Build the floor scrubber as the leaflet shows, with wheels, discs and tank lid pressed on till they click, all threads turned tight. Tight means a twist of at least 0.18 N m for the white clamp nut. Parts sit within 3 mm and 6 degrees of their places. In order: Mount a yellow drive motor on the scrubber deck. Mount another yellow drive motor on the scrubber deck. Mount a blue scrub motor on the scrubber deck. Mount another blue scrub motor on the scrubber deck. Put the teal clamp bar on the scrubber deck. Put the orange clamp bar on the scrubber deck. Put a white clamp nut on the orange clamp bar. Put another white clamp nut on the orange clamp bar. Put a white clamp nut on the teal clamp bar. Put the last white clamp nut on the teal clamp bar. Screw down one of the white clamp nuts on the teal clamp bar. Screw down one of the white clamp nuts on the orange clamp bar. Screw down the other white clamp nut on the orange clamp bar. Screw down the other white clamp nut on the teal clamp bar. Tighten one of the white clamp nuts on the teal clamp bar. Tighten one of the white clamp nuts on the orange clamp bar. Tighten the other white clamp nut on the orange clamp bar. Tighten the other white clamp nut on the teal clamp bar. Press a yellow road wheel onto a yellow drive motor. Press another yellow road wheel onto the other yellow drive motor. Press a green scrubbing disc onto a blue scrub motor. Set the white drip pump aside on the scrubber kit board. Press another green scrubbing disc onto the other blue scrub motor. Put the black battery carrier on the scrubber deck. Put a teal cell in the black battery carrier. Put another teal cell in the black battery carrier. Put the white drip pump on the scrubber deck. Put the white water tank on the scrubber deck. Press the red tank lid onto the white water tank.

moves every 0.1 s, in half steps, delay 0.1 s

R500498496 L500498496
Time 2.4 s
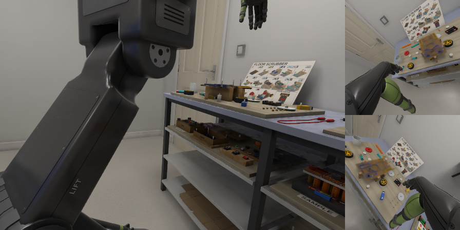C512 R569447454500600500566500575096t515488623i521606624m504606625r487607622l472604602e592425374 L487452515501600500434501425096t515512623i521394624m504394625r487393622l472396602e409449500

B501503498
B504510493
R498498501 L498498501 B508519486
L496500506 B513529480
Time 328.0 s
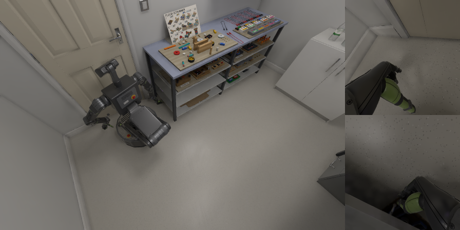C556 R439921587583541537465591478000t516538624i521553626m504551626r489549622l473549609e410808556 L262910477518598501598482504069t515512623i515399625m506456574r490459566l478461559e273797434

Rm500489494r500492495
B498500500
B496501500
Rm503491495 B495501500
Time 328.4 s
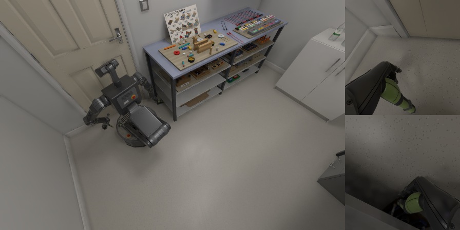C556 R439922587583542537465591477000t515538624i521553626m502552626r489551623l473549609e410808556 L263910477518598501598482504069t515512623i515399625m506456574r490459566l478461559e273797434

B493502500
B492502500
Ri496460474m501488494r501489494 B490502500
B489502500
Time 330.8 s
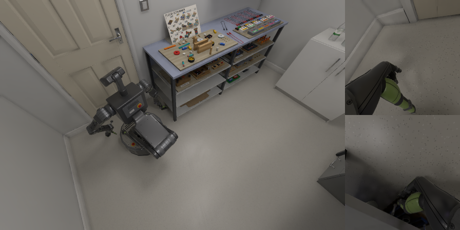C556 R456922561583542537464591478000t515539624i521552626m506553626r489553622l473549609e428807530 L280910451518598501598482504069t515512623i515399625m506456574r490459566l478461559e291797408

hold
hold
hold
R500498500500500500500
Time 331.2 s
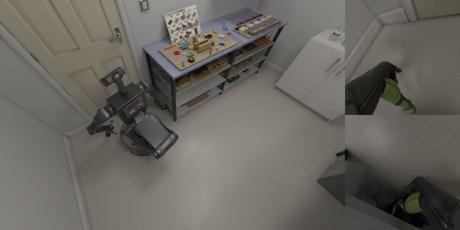C556 R457922561583542537464591478000t515539624i521552626m506553626r488553622l473549609e428807530 L281910451518598501598482504069t515512623i515399625m506456574r490459566l478461559e292797407

hold
hold
hold
hold
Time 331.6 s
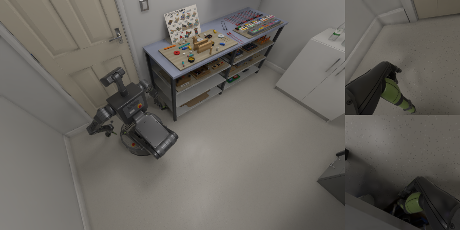C556 R457921561583542537465591478000t515539624i521552626m506553626r488553622l473549609e428807530 L281910451518598501598482504069t515512623i515399625m506456574r490459566l478461559e292797407

hold
hold
Rt508547469
hold
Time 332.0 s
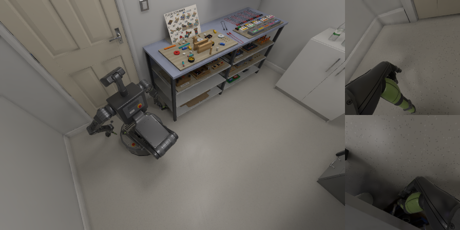C556 R457921561583542537465591478000t515539624i521552626m506553626r488553622l473549609e429807530 L281910451518598501598482504069t515512623i515399625m506456574r490459566l478461559e292797407

hold
hold
hold
hold
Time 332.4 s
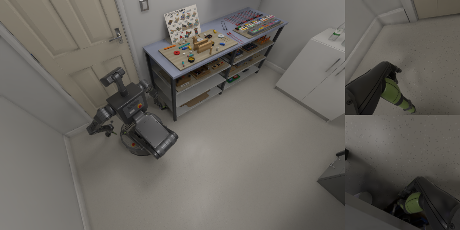C556 R457921561583542537465591478000t515539624i521552626m506553626r488553622l473549609e429807530 L281910451518598501598482504069t515512623i515399625m506456574r490459566l478461559e292797407

R505500494
R511500486
R516500477
R521498471
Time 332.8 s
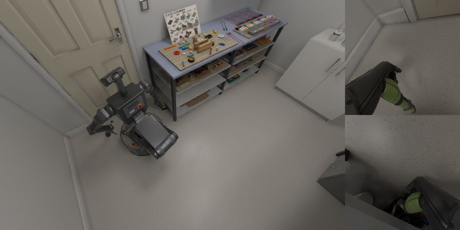C556 R458922559583542537464591478000t515539624i521552626m506553626r488553622l473549609e430807530 L281910451518598501598482504069t515512623i515399625m506456574r490459566l478461559e292797407

R525498464t509547468m499485491
R529498462
R529500458
R529500456
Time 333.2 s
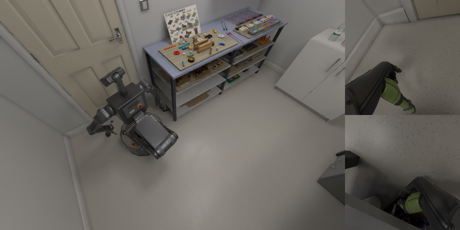C556 R463921552583542537464591478000t515539624i521552626m506552626r488553622l473549609e436805532 L281910451518598501598482504069t515512623i515399625m506456574r490459566l478461559e292797407

R531498456
R531498458
R529500458
R529500458
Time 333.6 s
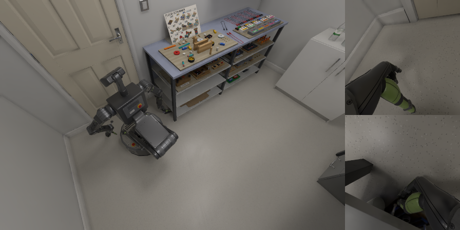C556 R469921542583542537464591478000t515539624i521552626m506552626r488553622l473549609e442804531 L281910451518598501598482504069t515512623i515399625m506456574r490459566l478461559e292797407

R529498456500502500500
R529498458500506500500
R528500461500510500500
R527500465501514502500
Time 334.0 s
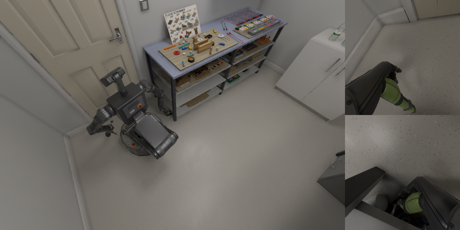C556 R476921533584541536464591479000t515539624i521552626m506552626r488553622l473549609e446804528 L281910451518598501598482504069t515512623i515399625m506456574r490459566l478461559e292797407

R522498469499518502500
R516498477499520502500m499484490r501492496e504498501
R509500487501514502500
R503500495m500485491
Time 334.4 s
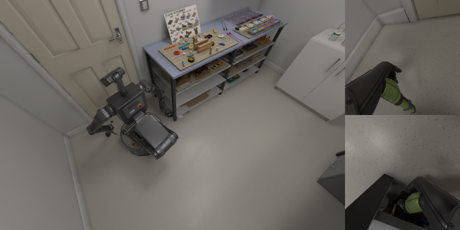C556 R481922526587542526462591483000t515539624i521552626m506552626r488553622l473549609e448804527 L281910451518598501598482504069t515512623i515399625m506456574r490459566l478461559e292797407

Rm501487492
R500498500m502488493
Rm503491495
Rm502489494
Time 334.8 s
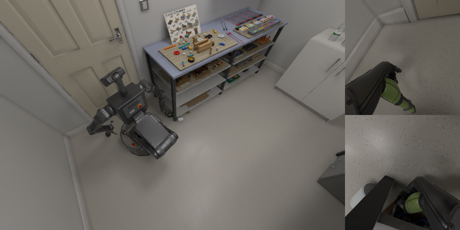C556 R481922525588542524461591484000t515539624i521552626m503552626r488553622l473549609e448804526 L281910451518598501598482504069t515512623i515399625m506456574r490459566l478461559e292797407

Rm500485491
Rm501486492
hold
Rm500485491
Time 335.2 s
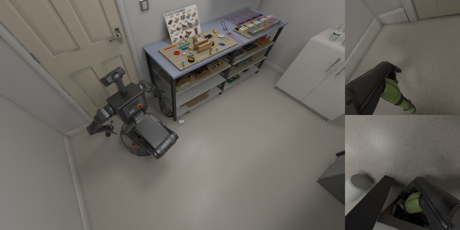C556 R481922525588542524461591484000t515539624i521552626m505553626r488553622l473549609e448804527 L281910451518598501598482504069t515512623i515399625m506456574r490459566l478461559e292797407

Rm497481488
Rt509547468m499483489r501492497
Rm501486492
Rm501487493
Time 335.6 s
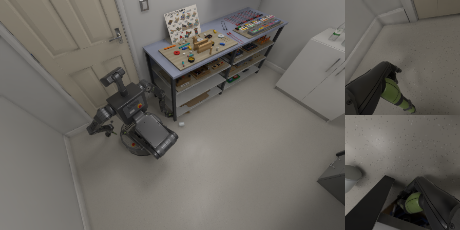C556 R481922525588542524461591484000t515539624i521552626m504552626r488553622l473549609e448804527 L281910451518598501598482504069t515512623i515399625m506456574r490459566l478461559e292797407

Rm502489494r502491496
Rm503491495
hold
Rm503489494r501492497
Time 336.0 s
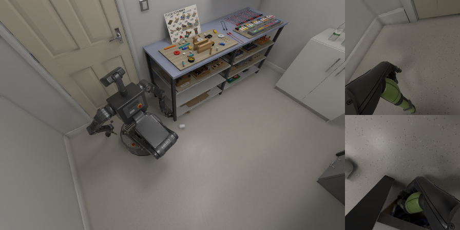C556 R481922525588542524461591484000t515539624i521553626m502553626r488553622l473549609e448804527 L281910451518598501598482504069t515512623i515399625m506456574r490459566l478461559e292797407

hold
Rm502488493
hold
hold
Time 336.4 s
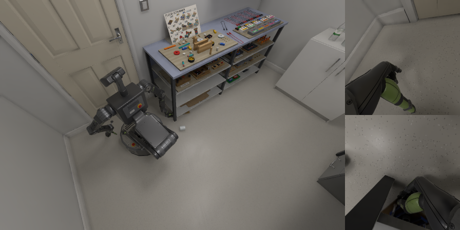C556 R481922525588542524461591484000t515539624i521553626m502553626r488553623l473549609e448804527 L281910451518598501598482504069t515512623i515399625m506456574r490459566l478461559e292797407

hold
hold
hold
hold
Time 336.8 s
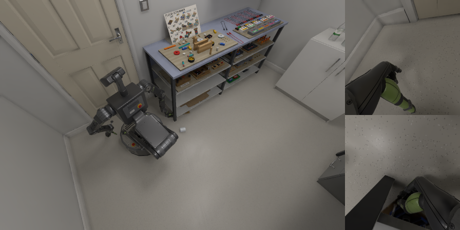C556 R481922525588542524461591484000t515539624i521553626m501553626r488553622l473549609e448804527 L281910451518598501598482504069t515512623i515399625m506456574r490459566l478461559e292797407

hold
hold
hold
hold
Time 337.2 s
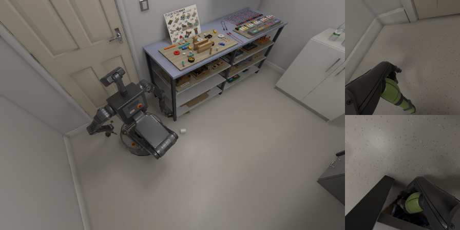C556 R481922525588542524461591484000t515539624i521553626m501553626r488553622l473549609e448804527 L281910451518598501598482504069t515512623i515399625m506456574r490459566l478461559e292797407

hold
hold
hold
hold
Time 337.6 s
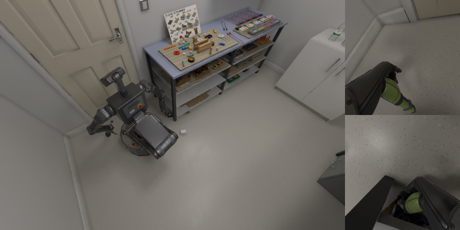C556 R481922525588542524461591484000t515539624i521553626m501553626r488553622l473549609e448804527 L281910451518598501598482504069t515512623i515399625m506456574r490459566l478461559e292797407

hold
hold
hold
Rt509547469m504487493
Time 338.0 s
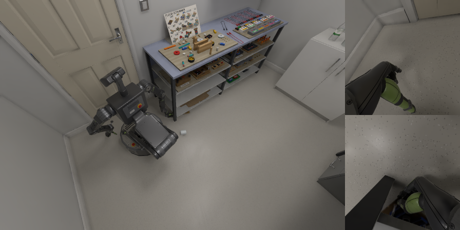C556 R481922525588542524461591484000t515539624i521553626m501553626r488553622l473549609e448804527 L281910451518598501598482504069t515512623i515399625m506456574r490459566l478461559e292797407

hold
Rm502485492
Rm498484490
hold
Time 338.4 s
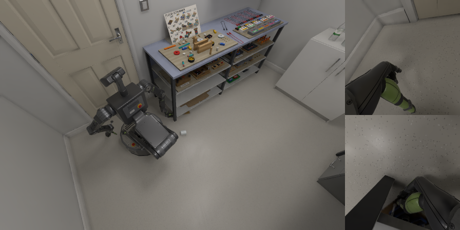C556 R481922525588542524461591484000t516539624i521552626m507553626r488553623l473549609e448804527 L281910451518598501598482504069t515512623i515399625m506456574r490459566l478461559e292797407

Rm502486492
B503504500
B509511500
Rt508547468m498484490 B516521500
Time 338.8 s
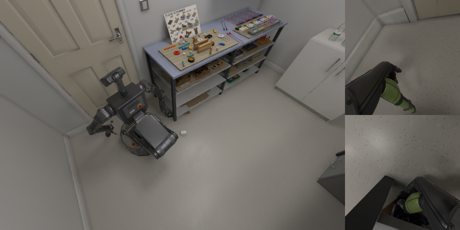C556 R480922525588542524461591484000t516539624i521552626m508553626r488553623l473549609e447804526 L280910450517598501598483504069t515512623i515399625m506456574r490459566l478461559e291797407

B523530500
R498496501500500500500 B530538500
Rm502486492 B535544500
B537548500
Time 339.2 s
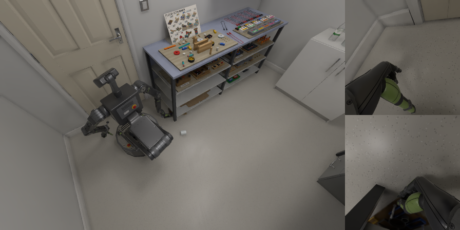C556 R465922522588542524461591484000t515539624i521552626m503552626r488553623l473549609e432804524 L265910448517598501598483504069t515512623i515399625m506456574r490459566l478461559e276797405

Rm504487493 B539551499
B540552499
B540551500
Rm497484490 B537547500
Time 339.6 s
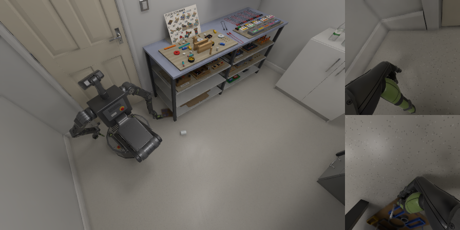C556 R438922518588542524461591484000t516539624i521552626m508553626r488553623l473549609e405804519 L238910444518598501598482504069t515512623i515399625m506456574r490459566l478461559e249797401

B534543500
B528536500
Rm501486492 B523529500
B516520499
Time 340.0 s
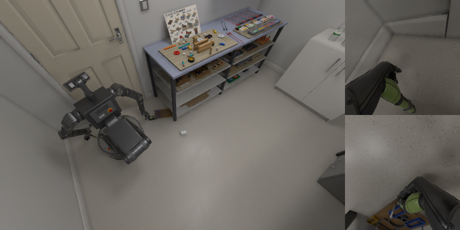C556 R415921514588541524461591484000t515539624i521552626m503552626r488553623l473549609e382804516 L214910440518598501598482504069t515512623i515399625m506456574r490459566l478461559e225797397

B508511500
Rm504488493r501492496
hold
Rm502486492
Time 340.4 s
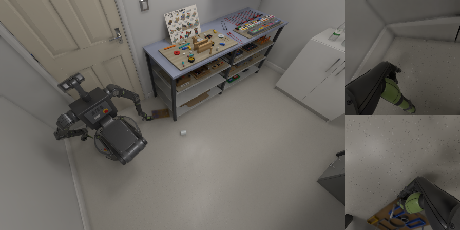C556 R408921513588542524461591484000t515539624i521552626m503552626r488553623l473549609e374804514 L207910439518598501598482504069t515512623i515399625m506456574r490459566l478461559e218797395

hold
Rm498484491
hold
hold
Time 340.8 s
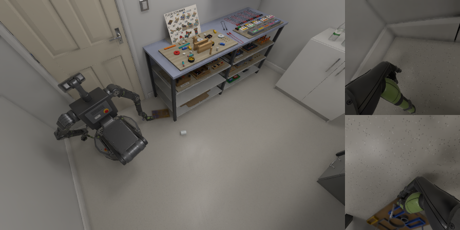C556 R408922513588542524461591484000t516538624i521552626m508552626r488553623l473549609e375804514 L208910439518598501598482504069t515512623i515399625m506456574r490459566l478461559e218797395

Rm501486492
hold
hold
Rm496484490 B499504500
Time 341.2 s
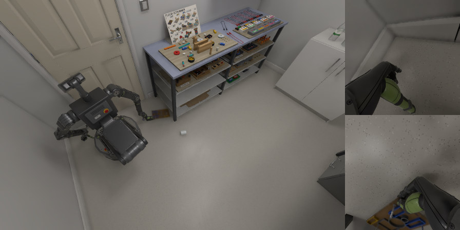C556 R408922513588542524461591484000t516538624i521552626m509552626r488553623l473549609e375804514 L208910439518598501598482504069t515512623i515399625m506456574r490459566l478461559e218797396

B496516500
B492532500
Rm500485491 B489542500
R499496498500500500500 B488543500
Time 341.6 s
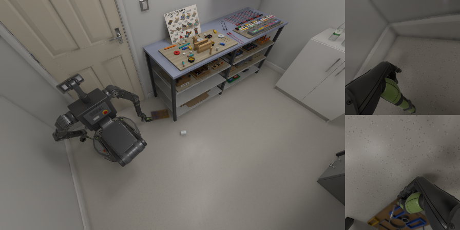C556 R405922507588542524461591484000t515538624i521552626m505552626r488553623l473549609e371804509 L204910433517598501598483504069t515512623i515399625m506456574r490459566l478461559e215797390

R500498500m501486492 B491534500
Rm502487493 B495518500
hold
hold
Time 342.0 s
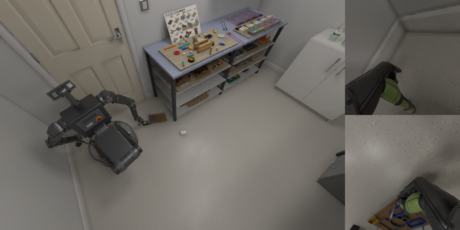C556 R397921493588541524462591484000t515539624i521552626m504552626r488553622l473549609e364804495 L197910419518598502598482504069t515512623i515399625m506456574r490459566l478461559e208797376

hold
hold
hold
hold
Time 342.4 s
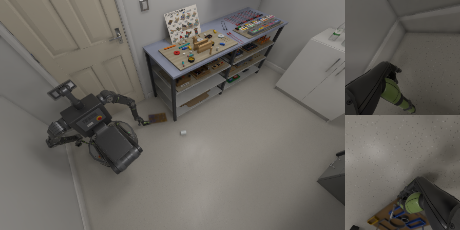C556 R398921494588541524462591483000t515539624i521552626m501552626r488553622l473549609e365804496 L198910420518598501598482504069t515512623i515399625m506456574r490459566l478461559e208797377

R493490510503496495500
R485480519505492490500
R482476524507490488500
R486474523509490487500
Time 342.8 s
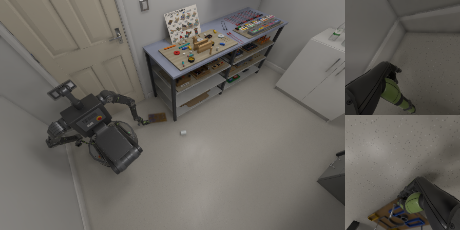C556 R396919496589538527465592484000t515539624i521552626m501552626r488552622l473549609e364803497 L198910420518598501598482504069t515512623i515399625m506456574r490459566l478461559e208797377

R486474523509490487500
R486474523508490485500
R487472520508490485500
R489470518508488485500t508549467m504487492r500494497
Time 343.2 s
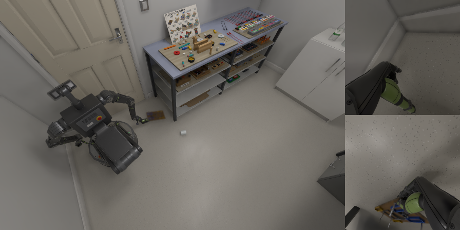C556 R393914501589527535476596487000t515538624i521552626m501552625r488551622l473549609e362802500 L198910420518598501598482504069t515512623i515399625m506456574r490459566l478461559e208797376

R490470517508488485500
R490468517508490485500
R490468517509490487500
R492466515509490487500
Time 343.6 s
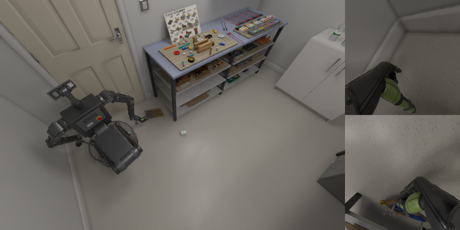C556 R391907506588516544486599491000t515536624i521551626m501551625r487550621l473549609e361801502 L198910420518598501598482504069t515512623i515399625m506456574r490459566l478461559e208797376

R492466515509490487500
R490466515507490490500
R489466514507490490500
R491466513507490490500
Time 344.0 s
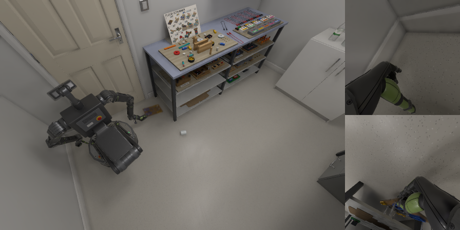C556 R389900509586507551494600496000t515536624i521551626m501551625r487550621l473549609e361799505 L198910420518598501598482504069t515512623i515399625m506456574r490459566l478461559e208797376

R491466513508492491500
R491464513508492491500
R491464513506490492500e494490516
R493468510506492492500
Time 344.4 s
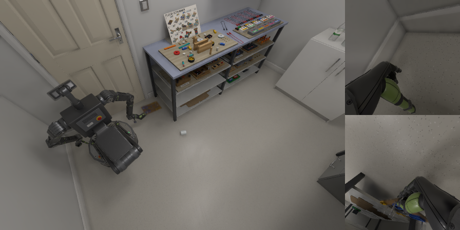C556 R387893513582500557500600500000t515536624i521550626m502551625r487550621l473549609e362797507 L198910420518598501598482504069t515512623i515399625m506456574r490459566l478461559e208797376

R496480507505496494500t508551466r501496499
R499492502
hold
hold
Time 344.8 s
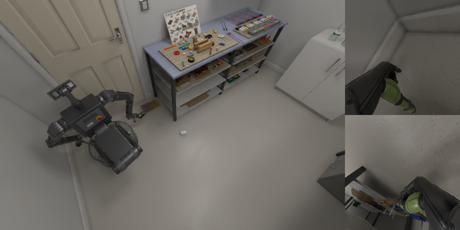C556 R386888515580496560504600503000t515536624i521550626m502551625r487550622l473549609e361795509 L198910420518598501598482504069t515512623i515399625m506456574r490459566l478461559e208797377

B499500500
B495501500
B489502500
B483504500
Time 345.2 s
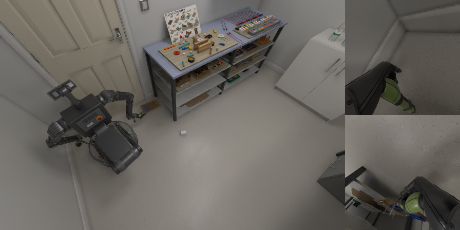C556 R386888514580496560504600503000t515536625i521550626m502551625r487550622l473549609e362796509 L198910419518598501598482504069t515512623i515399625m506456574r490459566l478461559e209797376

B477505500
B472506500
B467507500
B461508500
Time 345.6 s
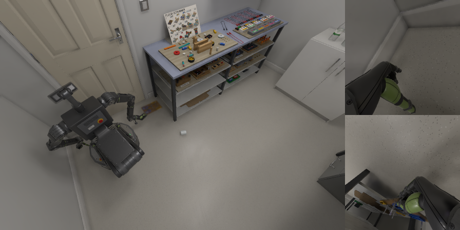C556 R392888506580496560504600503000t515536625i521550626m502551625r487550622l473549609e367796501 L203910411518598501598482504069t515512623i515399625m506456574r490459566l478461559e214797368

Rt507551465m504487492r501495498 B456510500
B452511499
B448511499
B444512500
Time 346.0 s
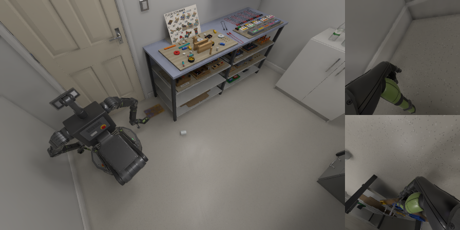C556 R402888491580496560504600503000t515536624i521550626m501551625r487550622l473549609e378796485 L214910396518598501598482504069t515512623i515399625m506456574r490459566l478461559e225797353

B441513500
B438514500
B435514500
B433514500
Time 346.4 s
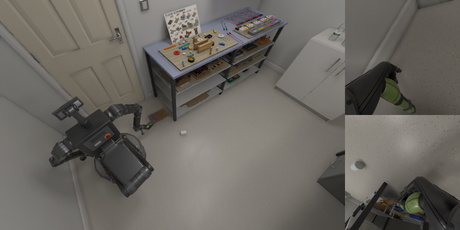C556 R418888469580496560504600503000t514536624i521550626m501551625r487550622l473549609e393796464 L229910374518598501598482504069t515512623i515399625m506456574r490459566l478461559e240797331

R500498500501500498500 B430515499
B429516499
B429516500
B428516500
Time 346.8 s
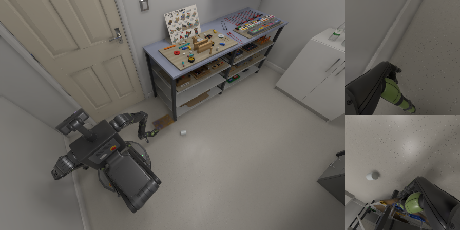C556 R435888444580495560504600503000t514536624i521550626m501551625r487550622l473549609e410796438 L247910349518598501598482504069t515512623i515399625m506456574r490459566l478461559e257797306

Rm504486492 B427515500
B428515500
B430515500
R500498500502500499500m502487493 B431515500
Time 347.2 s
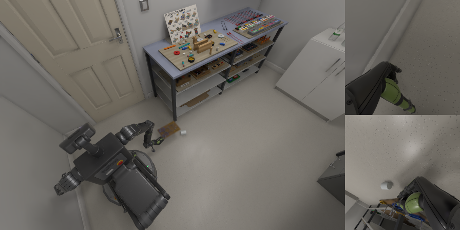C556 R454888417580495560504600503000t515536624i521550626m503551625r487550622l473549609e429796412 L265910323518598501598482504069t515512623i515399625m506456574r490459566l478461559e276797280

B433515499
Rm501489495 B435515499
Ri496463475m497493497 B438514500
B440513500
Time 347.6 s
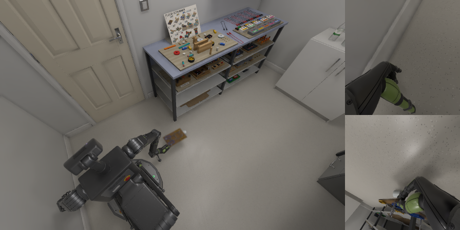C556 R471888392580495560504600503000t514536624i521550625m508551625r487551622l473549609e446796387 L282910298518598501598482503069t515512623i515399625m506456574r490459566l478461559e293797255

B444512500
Rm500489494r501493497 B448511500
B452510500
Rt509551465m502488493 B457509500
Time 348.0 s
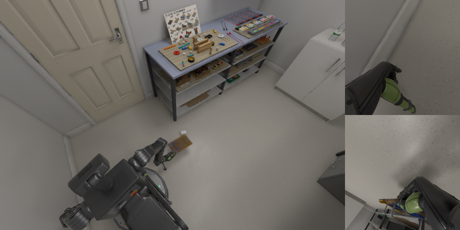C556 R485888371580495560504600503000t513536624i521550625m503551625r487551623l473549609e461796366 L297910277518598501598482504069t515512623i515399625m506456574r490459566l478461559e307797234

B462508500
Rm501489494r502493497 B467508500
Rm497493497 B472507500
B477505500
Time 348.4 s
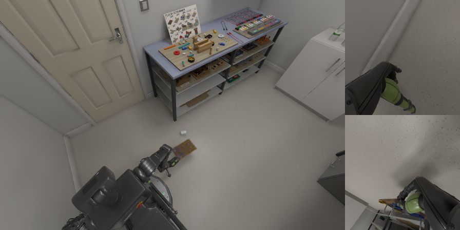C556 R495888357580495560504600503000t514536624i521549625m509551625r487551622l473549609e470796352 L307910263518598501598482504069t515512623i515399625m506456574r490459566l478461559e317797220

B483503500
Rt509551465m499490495 B489502500
hold
B499499499
